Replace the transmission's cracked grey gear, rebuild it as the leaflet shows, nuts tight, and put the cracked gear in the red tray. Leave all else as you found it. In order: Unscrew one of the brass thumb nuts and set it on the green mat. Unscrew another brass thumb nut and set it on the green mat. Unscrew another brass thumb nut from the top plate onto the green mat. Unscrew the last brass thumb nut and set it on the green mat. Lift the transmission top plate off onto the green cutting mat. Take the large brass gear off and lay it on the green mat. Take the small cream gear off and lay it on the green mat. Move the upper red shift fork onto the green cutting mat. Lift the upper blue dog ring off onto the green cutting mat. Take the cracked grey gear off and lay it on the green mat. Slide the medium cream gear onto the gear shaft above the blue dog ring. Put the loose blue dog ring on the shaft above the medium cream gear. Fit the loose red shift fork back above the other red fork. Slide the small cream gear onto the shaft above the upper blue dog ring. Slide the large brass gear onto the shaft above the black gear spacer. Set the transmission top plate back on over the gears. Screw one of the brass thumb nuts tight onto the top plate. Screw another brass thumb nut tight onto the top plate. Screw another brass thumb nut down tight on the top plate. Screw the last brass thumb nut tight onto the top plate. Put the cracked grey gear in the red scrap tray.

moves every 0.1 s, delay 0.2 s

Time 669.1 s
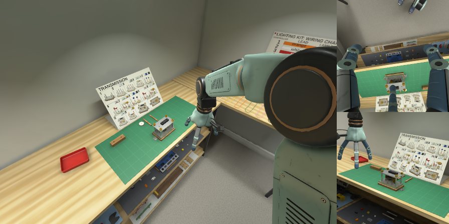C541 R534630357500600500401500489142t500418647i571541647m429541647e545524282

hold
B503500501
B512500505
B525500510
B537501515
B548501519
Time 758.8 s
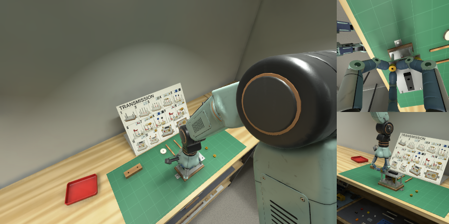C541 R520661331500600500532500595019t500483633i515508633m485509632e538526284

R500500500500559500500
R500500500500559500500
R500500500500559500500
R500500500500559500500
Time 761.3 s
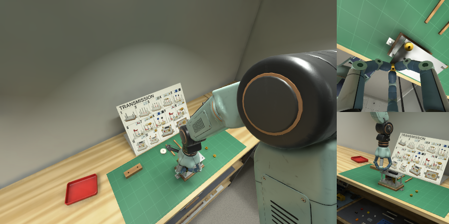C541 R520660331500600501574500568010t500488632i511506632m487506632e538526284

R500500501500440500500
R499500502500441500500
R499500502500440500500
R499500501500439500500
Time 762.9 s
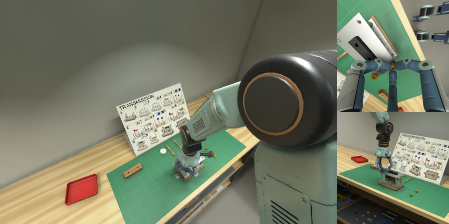C541 R520660331499600500464500407010t500487632i512506632m489506632e538526284

R500501501500548500500
R500501500500559500500
R500500500500559500500
R500500500500559500500
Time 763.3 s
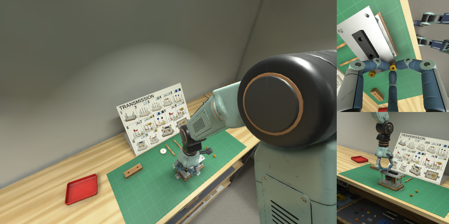C541 R520660331499600500458500409016t500484632i515507633m486508632e538526284

R500500500500559500500i500501500
R500500500500559500500t500499501i500502500
R500500500500559500500
R500501500499560500500m499501501
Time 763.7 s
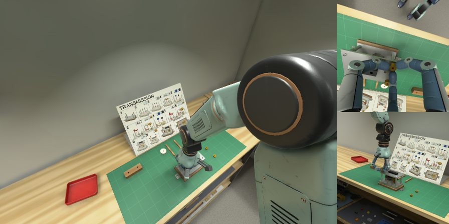C541 R520660331499600501406500465017t500483631i515507633m486508632e538526284

R500501500499559500500
R500500500500559500500
R500500500501559500500
R500501500500559500500
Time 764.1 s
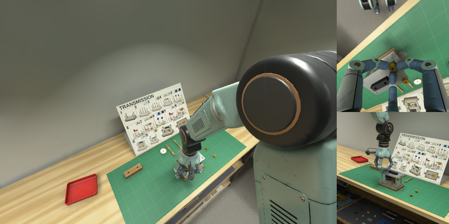C541 R520661331500600500421500561019t500482632i515509633m485509633e538526284

R500501500500559501500
R500500500500559500500
R500499500500559500500
R500500500500559500500
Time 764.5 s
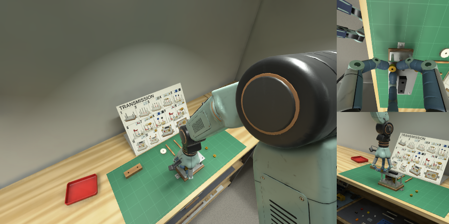C541 R520661331500600501498499600019t500482632i515509633m485509633e538526284

R500500500500559500500
R500500500500559500500
R500500500500559500500
R500500500500560500500
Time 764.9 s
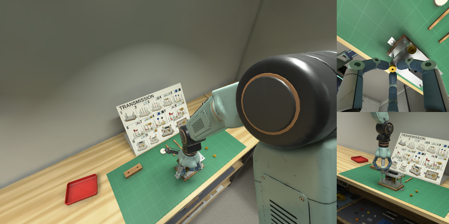C541 R520661331500600500577500563019t500482632i515509633m485509633e538527284

R500500500500558500500
R500500500500560500500
R500500500500559500500t500505500i495497500m505497500
R500500500500560500500
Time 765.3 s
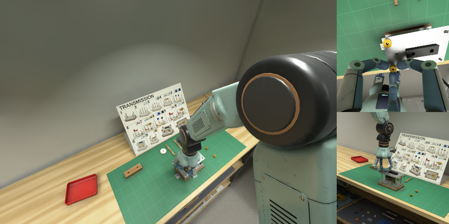C541 R520661331499600500598501479019t500482632i515509633m485509633e538527284

R500500500500547500500t500505500
R500500500500522499500t500502500i500500499m500500499
R500500500500506499500t500501499i495499497m504497497
Rt500503497i492497495m507495495
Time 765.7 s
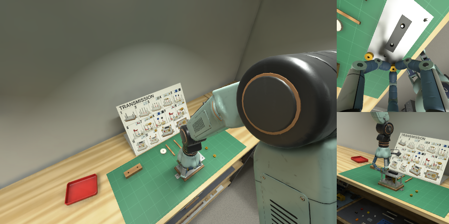C541 R520661331499600500557501418013t500486633i513507634m487508634e538526284

Rt500505496i490495493m509494493
R500500500500486500500m508495494
R499500500500463500500i491496494
R500500500500447500500
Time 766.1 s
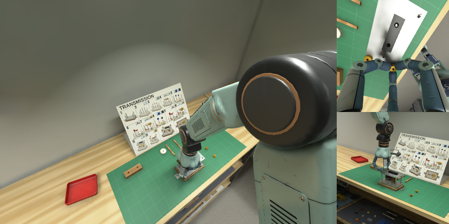C541 R520661331500600500547500412011t500487632i512506633m488507633e537526284

R500500500500441500500
R500499500500441500500
R500499501500440500500
R500500501500440500500
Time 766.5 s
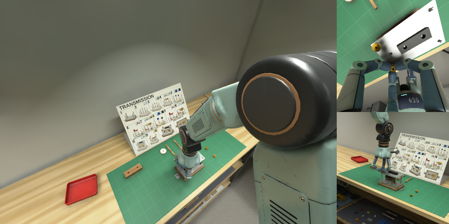C541 R520661331500600500593500463010t500487632i512507632m488506632e537526284

R500500501500440500500m510498494
R500499501500440500500
R500499501500439500500
R500500501500440500500
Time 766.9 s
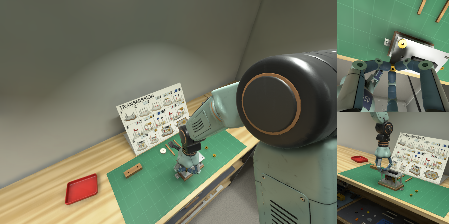C541 R520661331500600501587500549010t500487632i511507632m487505633e537526284

R499500501500440500500
R499499501499440500500
R499499501500440500500
R499499501500440500500
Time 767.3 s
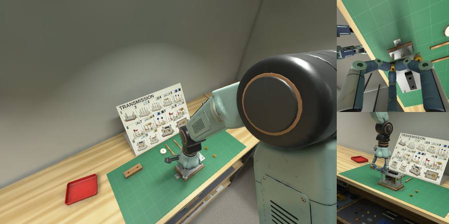C541 R520661331500600501516499599010t500487632i511506632m488506633e538526284

R499499501500441500500
R499500501500440500500i493495495m510498494
R499499501500442500500
R499499501500441500500
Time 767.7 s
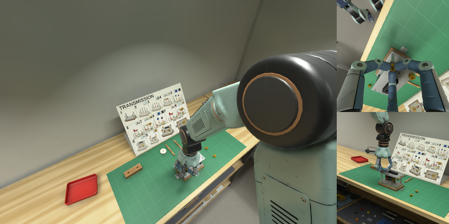C541 R520661331500600501440499580010t500487632i511506632m488506633e538526284

R500500500500441500500
R500500500500440500500
R499500500500441499500
R500500500500440500500i491497494m508497495
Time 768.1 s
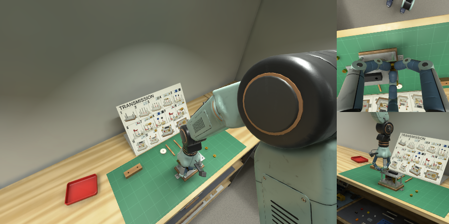C541 R520660331499600500400499493010t500487632i512505633m489507632e538526284

R500500500500440500500
R500499500501440500500
R500499500500441500500
R500500500500453500500
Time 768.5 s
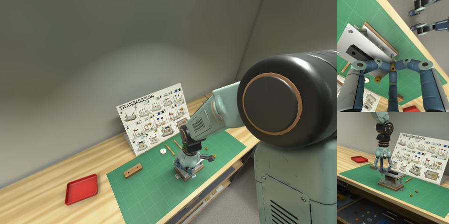C541 R520660331500600500444500417010t500487632i512505633m489507632e538526284

R500500500500478500500
R500500500
hold
hold
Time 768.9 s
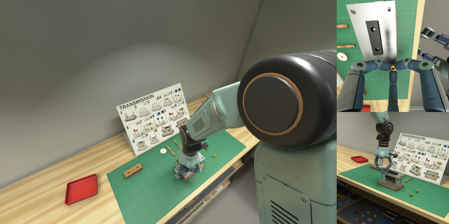C541 R520660331500600500504500400010t500487632i512505633m489507632e538526284

R500492500500501500500
R499486500500506500500t500505496m507496495
R494486497500525500500
R489490493500545500500
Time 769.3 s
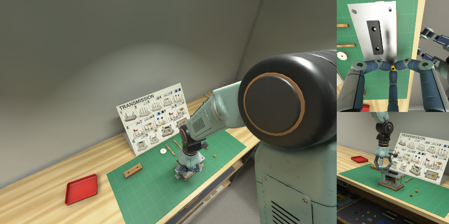C541 R520659331500600500504500400010t500487632i512505633m489507632e538525283

R482495489500554500500
R477501486500555500500
R473510483500555500500
R471519482500555500500
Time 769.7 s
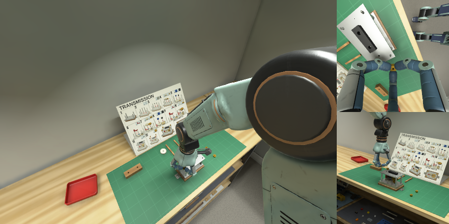C541 R515655328500600501449500414010t500487632i512506633m489507632e537523279

R471526482500556500500
R474529484501556501500
R480530487501557501500
R487529492500557501500
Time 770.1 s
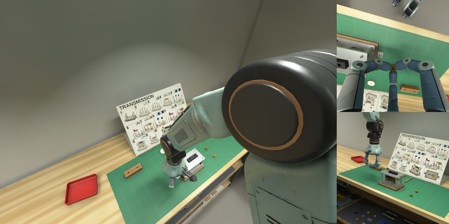C541 R503662320501600501402501478010t500487632i512506633m489507632e530526281

R494528496500557501500
R498527499500553501500
R500521500500533501500
R500515500500513501500
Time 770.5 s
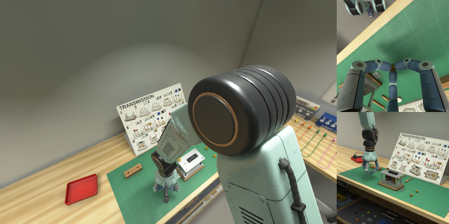C541 R497675316501600501419500559010t500487632i512506633m489507632e522533288

R500507500501503501500t500505497i491497495
R500502500
R500500499500500500500
hold
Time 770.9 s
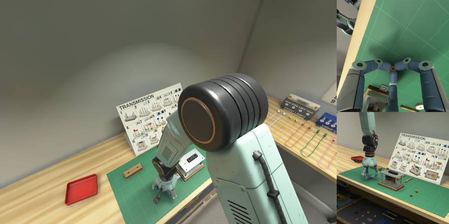C541 R497681316500600501441499581010t500487632i512506633m489507632e519538292

R500500500t500504498i493498496m505497497
Rt500501499i497499499m502499499
Rt500499500i501500500m499501500
Rt500496500i503501500m498502500
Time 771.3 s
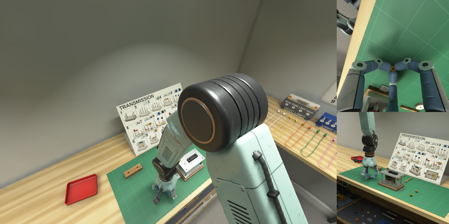C541 R497681316500600501441499581010t500487632i512506633m489507632e519538292

Rm498502500
hold
Ri501501500m498501500
Ri501501500
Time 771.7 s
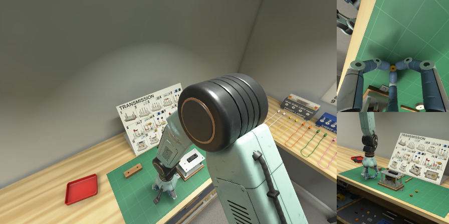C541 R497681316500600501441499581016t500484632i514507633m487508633e519538292

Rt500499501
Ri500501500
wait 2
R500493500
R500485500500504500500
R500478501500522500500
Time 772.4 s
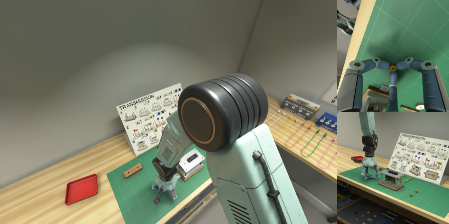C541 R497681316500600501441499581019t500483633i515508633m485509633e519538292

R501474502500542500500
R503474505500553500500
R506475510500555500500
R510475517501557500500
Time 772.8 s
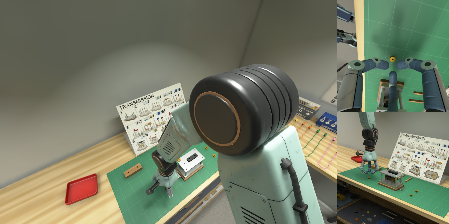C541 R497673317500600501470499595019t500482633i515509633m485509633e523532287

R513476522501556500500
R515478525500557500500
R516481528500558500500
R516488528500557500500
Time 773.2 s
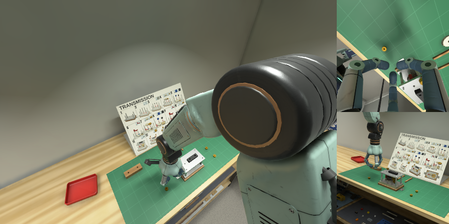C541 R502660325500600501561499579019t500482633i515509633m485509633e529527282

R516493527500557500500
R514498522500556500500
R511501519501556500500
R508505514501555500500
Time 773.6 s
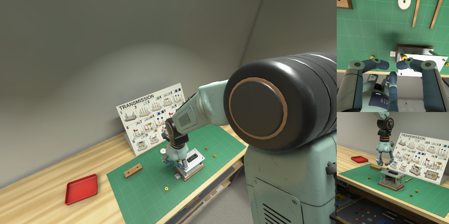C541 R509656337500600500600500505019t500482633i515509633m485509633e533527284

R505508509500550500500
R503511504500531500500
R501511501t500505500i495497500m505497500
R500508500
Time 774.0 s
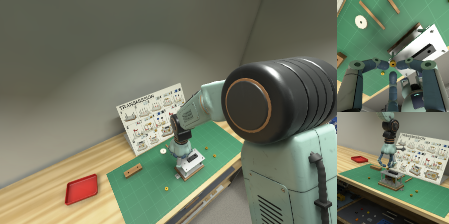C541 R512658342500600500575500434019t500482633i515509633m485509633e534530288

R499502500500500500500t500505500i495497500m505497500
R500500500t500499500i495497499m500499499
Rt500501498i496498497m503497497
Rt500503497i495497495m505496495
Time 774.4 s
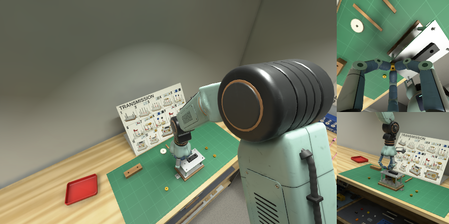C541 R512661342500600500573500432011t500487633i512506634m488508634e534531290

Ri496498496m505497497
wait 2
R500500500500476500500t500503499
R500500500500452500500
R499500500500444500500
